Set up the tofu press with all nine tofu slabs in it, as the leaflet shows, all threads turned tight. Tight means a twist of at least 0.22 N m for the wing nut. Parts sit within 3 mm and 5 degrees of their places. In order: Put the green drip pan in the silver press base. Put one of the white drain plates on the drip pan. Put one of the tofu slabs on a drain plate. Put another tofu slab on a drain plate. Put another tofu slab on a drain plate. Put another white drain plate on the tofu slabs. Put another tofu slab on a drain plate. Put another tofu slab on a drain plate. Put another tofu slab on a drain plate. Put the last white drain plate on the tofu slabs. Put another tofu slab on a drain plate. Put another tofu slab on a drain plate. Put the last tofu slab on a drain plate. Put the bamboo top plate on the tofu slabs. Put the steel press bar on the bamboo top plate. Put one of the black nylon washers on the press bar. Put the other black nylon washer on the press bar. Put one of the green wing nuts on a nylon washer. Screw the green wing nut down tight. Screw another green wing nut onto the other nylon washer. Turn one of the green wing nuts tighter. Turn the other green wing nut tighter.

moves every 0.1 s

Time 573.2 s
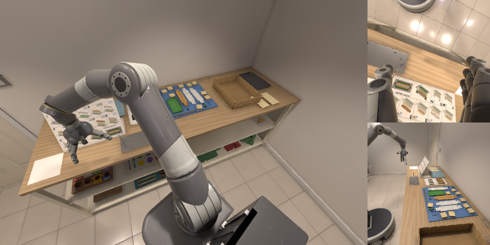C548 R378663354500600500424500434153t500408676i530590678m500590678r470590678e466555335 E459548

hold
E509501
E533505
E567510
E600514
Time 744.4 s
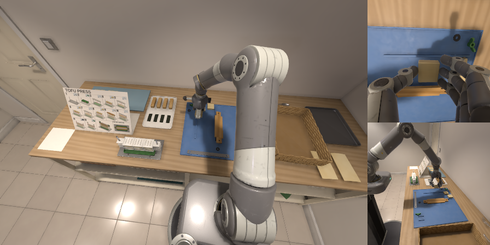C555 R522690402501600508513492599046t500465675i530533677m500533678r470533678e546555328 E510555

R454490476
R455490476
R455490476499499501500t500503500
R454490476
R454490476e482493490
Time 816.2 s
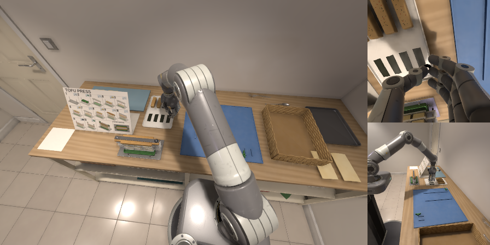C555 R476694405500600501592500461000t500486675i530507677m500510678r470509677e506569329 E510555

R458487470499486500500e489488486
R458487471499486500500
R458487470500486500500
R458487470500486500500
R458487470499486500500
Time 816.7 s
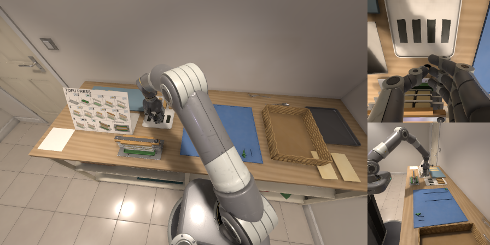C555 R452687389500600501599500487000t500486675i530507677m500510678r470509677e499563320 E510555

R458487471499486500500
R458487471500486500500
R458487470500486500500
R458487470499486500500
R458487470499486500500
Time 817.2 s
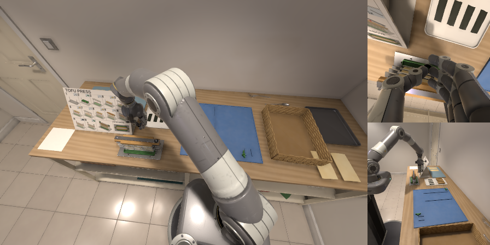C555 R429680373500600500599499514000t500486675i530507677m500510678r470509677e490562312 E510555

R458488470500486500500
R458487470500487501500
R460487472500487501500
R468490478500489500500
R477493483500492500500
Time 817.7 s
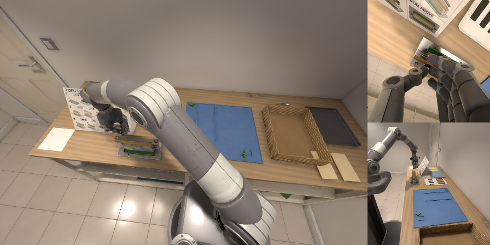C555 R407673358500600501592499538000t500486675i530507677m500510678r470509677e482564306 E510555

R488497491
hold
hold
hold
R496507498
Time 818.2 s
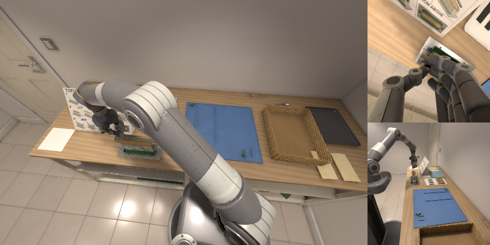C555 R404673355500600500591500541000t500486675i530507677m500510678r470509677e480565305 E510555

R492514497
R492515498
R496511499
R500508499
R501506500
